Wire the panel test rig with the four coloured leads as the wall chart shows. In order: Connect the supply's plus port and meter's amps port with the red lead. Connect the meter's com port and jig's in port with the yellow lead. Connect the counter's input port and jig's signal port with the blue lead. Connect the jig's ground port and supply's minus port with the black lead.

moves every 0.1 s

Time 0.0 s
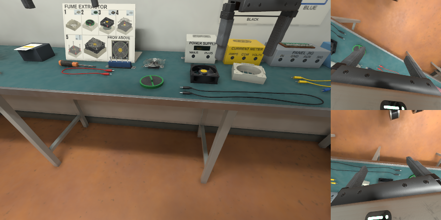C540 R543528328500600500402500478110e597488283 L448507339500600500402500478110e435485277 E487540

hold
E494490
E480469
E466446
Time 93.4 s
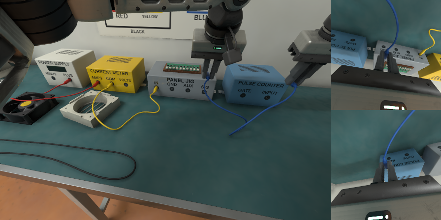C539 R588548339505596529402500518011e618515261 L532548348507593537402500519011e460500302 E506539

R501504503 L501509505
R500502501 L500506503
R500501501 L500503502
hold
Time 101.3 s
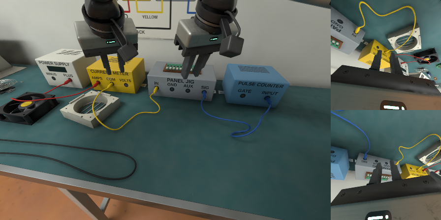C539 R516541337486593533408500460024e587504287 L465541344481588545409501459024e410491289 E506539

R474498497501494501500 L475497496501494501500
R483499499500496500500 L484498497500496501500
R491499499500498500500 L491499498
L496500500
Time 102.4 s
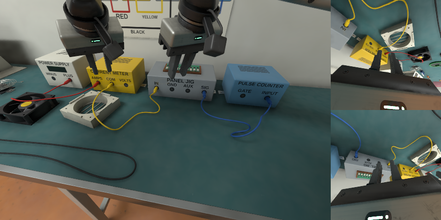C539 R507541336483593533411500454024e581504289 L457540342477587544411500454024e405492286 E506539

hold
hold
hold
B498500501
B490500503
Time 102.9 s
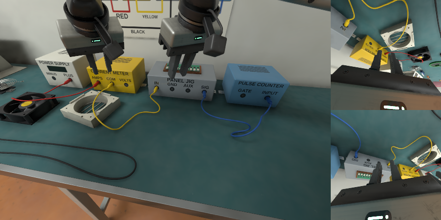C539 R507541336483593533411500454024e581504289 L457540342477587544411500454024e405492286 E506539

B478500507
B466500511
B455499515
B446499518
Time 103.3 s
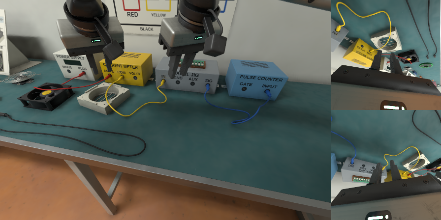C539 R507541336483593533411500454024e582504291 L457540342477587543411500454024e406492289 E506539

B441499520
B438499520
R499500500 B439499520
B442499519
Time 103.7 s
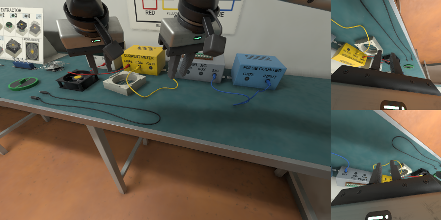C539 R507541336483593533411500454024e582504292 L457540343477587544411500454024e406492290 E506539

R500500501 B448499517
R501500501 B456499515
B467499512
B479500507
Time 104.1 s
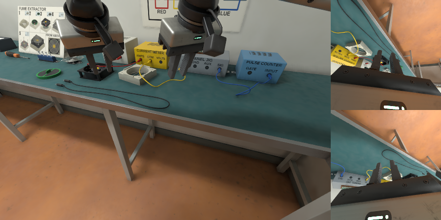C539 R507540336483593533411500454024e581504289 L457540343477587544411500454024e405492286 E506539

B492500503
B503500505
B512500514
B519501526
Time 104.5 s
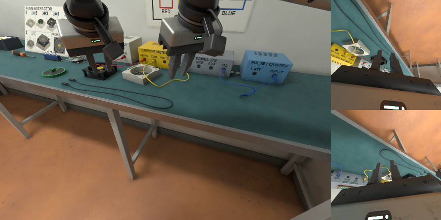C539 R507540336483593533411500454024e581504287 L457540343477587544411500454024e405492286 E506539

L499501500500499500500 B526501538
R499501500 B533501547
B540502555
B545503563
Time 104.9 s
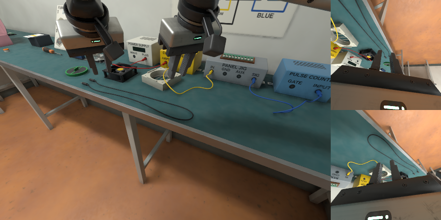C539 R507541336483593533411500454024e582504285 L457540342477587544412500453024e406492286 E506539

R499500501 L499500501 B549503569
L499500500 B552503573
R499500500 B554504575
B554504576
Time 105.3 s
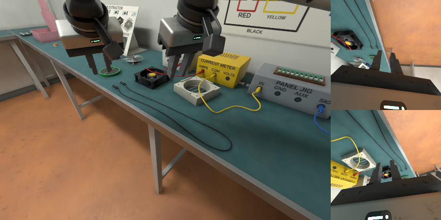C539 R507541336483593533411500454024e582504284 L457540342477587544412500453024e406492285 E506539

B554504575
B552504573
B549503568
B545503563
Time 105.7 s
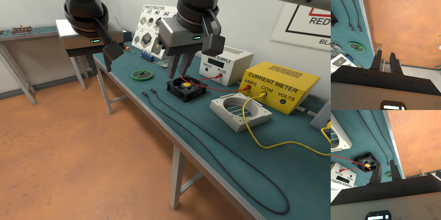C539 R507541336483593533411500454024e580504289 L457540342477587544412500453024e405492286 E506539

B539502555
B533502547
R501499499 B526501537
L501499500 B519500527
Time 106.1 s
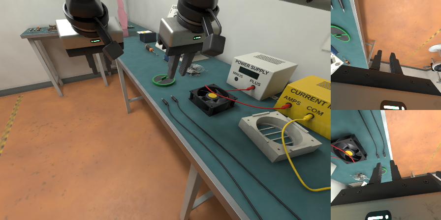C539 R507541336483593533411500454024e581504289 L457540342477587544412500453024e405492286 E506539

B511500516
R502500499
hold
L501500500
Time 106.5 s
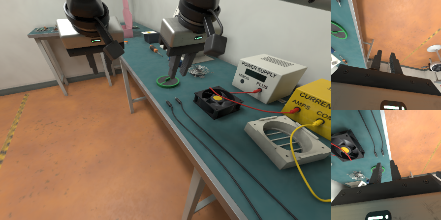C539 R507541336483593533411500454024e581504289 L457540343477587544412500453024e405492286 E506539

hold
hold
hold
R501503503 L501504503
R501506507 L502509507500501500500
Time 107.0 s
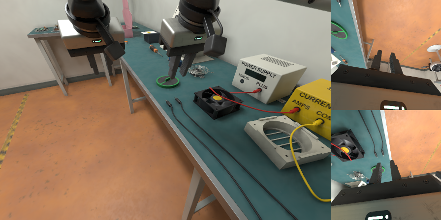C539 R507541337483593533411500454024e581504289 L457541343477587544412500453024e405492287 E506539

R503512513500501500500 L504516512500502500500
R504517519500502500500 L505521516500503500500
R505522524 L506521516500503500500
R505524527500502500500 L505517513500503500500
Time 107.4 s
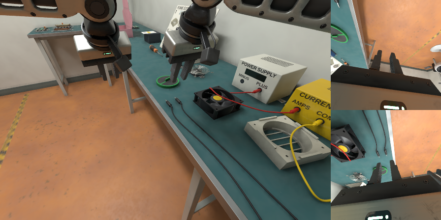C539 R509548344484593533410500455024e580509291 L459549349478587544410500456024e408496291 E506539

R505523525 L503512509
R505520522500501500500 L502507506501501500500
R504516518501501500500 L501503502
R503512514501501500500
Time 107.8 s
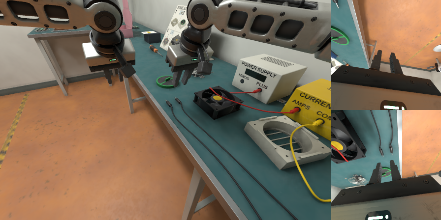C539 R511557354484593533410500457024e578515294 L460553352479587545409500458024e409498293 E506539

R502508509
R501505505
R500502502
R500500501
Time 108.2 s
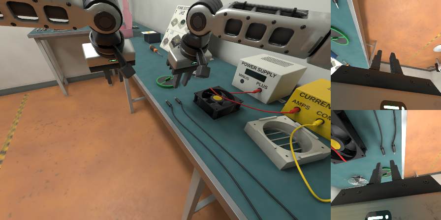C539 R512560357484593534409500458024e577516295 L460553352479587545409500458024e409498293 E506539

hold
hold
R500505501e500500500
R501511503e499502501
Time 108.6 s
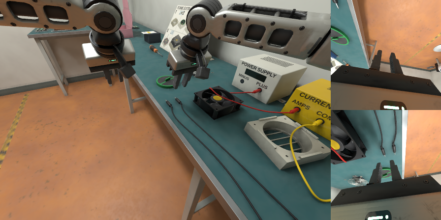C539 R512561357484593534409500458024e577516295 L460553352479587545409500458024e409498293 E506539

R501519505e500509502
R501526506500499500500e500514503
R500528505e499513503
R501525503500499500500
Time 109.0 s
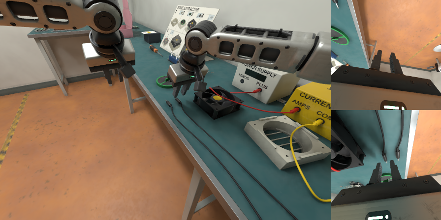C539 R512572360484593534410500457024e577521296 L460553352479587545409500458024e409498293 E506539

R501520501
R500515500
R500510500
R500506500
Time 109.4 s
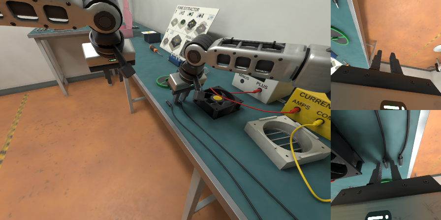C539 R512578360484593533410500456024e577525296 L460552352479587545409500458024e409498293 E506539

R500503500
hold
hold
R500500500500500500476
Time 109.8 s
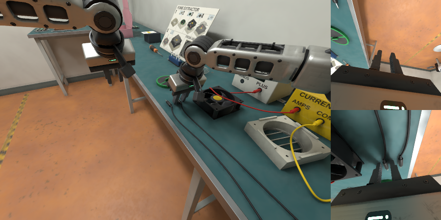C539 R512579360484593533410500456024e577525296 L460552352479587545409500458024e409498293 E506539

hold
hold
hold
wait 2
R500494500 L504501501
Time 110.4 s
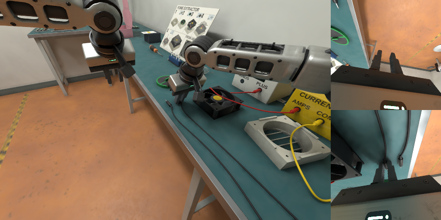C539 R512579360484593533410500456010e577525296 L461553352479587545409500458024e409498293 E506539

R500488500 L510502501
R503478499500501500500 L519503502e518495508
R507469498500503500500 L528504503500499500500
R518462494500506500500 L539506503
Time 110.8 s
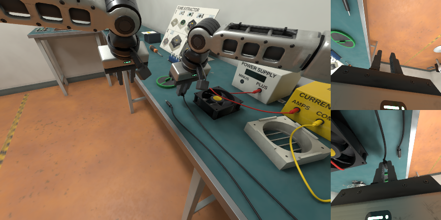C539 R515568359485593534409500460010e578521295 L471554353479587545410500457024e416496296 E506539

R530461489499508500500e521477487 L546508504499499500500
R543467484499508500500 L547507504500499500500
R551477480500509500500 L544507504500499500500e543503511
R555483479500510500500 L539506504500499500500e539503507
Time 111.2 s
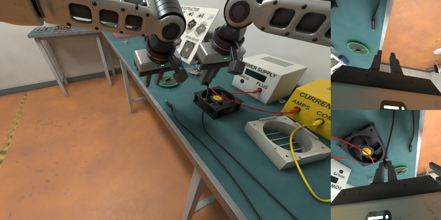C539 R531555353489593536404500471010e592513287 L488557355478587544410499456024e435498302 E506539

R555485479499509500500 L533505503500499500500
R550487481500508500500 L526504503
R545489483500507500500 L521504502
R536491486501506500500 L514502501501500499500
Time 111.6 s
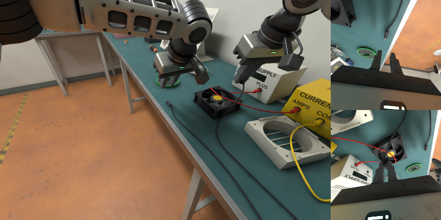C539 R556548343493592537401499484010e608513274 L502559356477587544411499455024e448500304 E506539

R527493490502505500500e516499481 L508501501
R518495494e511499486
R511497496500502500500e506499492
R505499498
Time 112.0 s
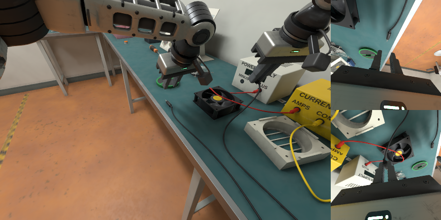C539 R563547341495592539401500488010e613513268 L503560356478587544411500455024e449501304 E506539

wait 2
R500500501 L500500500
hold
L500503500
L500507499
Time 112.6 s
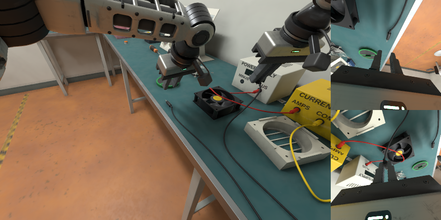C539 R563547341495592539401500488010e613513268 L503560356478587544411500455024e449501304 E506539

L500515499
L501524499
L501528499
L501526499e503509503
